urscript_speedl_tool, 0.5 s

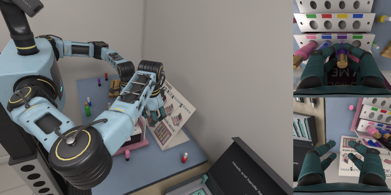R 58 458 464, 13 99 9, -55 0 83, 30, tips 19 -23 131, 19 23 131, -19 23 131, -19 -23 131. L -62 579 677, 5 100 2, -37 0 93, 4, tips 19 10 130, 19 -10 130, -19 -12 130, -19 11 130. Base. Camera 767, 4 61 79, 100 -7 0

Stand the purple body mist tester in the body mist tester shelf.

speedl(in_tool([0.000, 0.000, 0.000, 0.00, 0.00, 0.00]), a=5) # right
rq_move(186) # right
set_thumb([0.000, 0.000, 0.000]) # right
set_index([0.000, 0.000, 0.000]) # right
set_middle([0.000, 0.000, 0.000]) # right
set_ring([0.000, 0.000, 0.000]) # right
speedl(in_tool([0.000, -0.001, 0.002, 0.00, 0.00, 0.00]), a=5) # left
rq_move(214) # left
set_thumb([0.001, 0.025, 0.004]) # left
set_index([0.000, -0.030, 0.007]) # left
set_middle([0.000, -0.028, 0.005]) # left
set_ring([0.000, 0.031, 0.006]) # left
set_base([0.000, 0.000, 0.000])
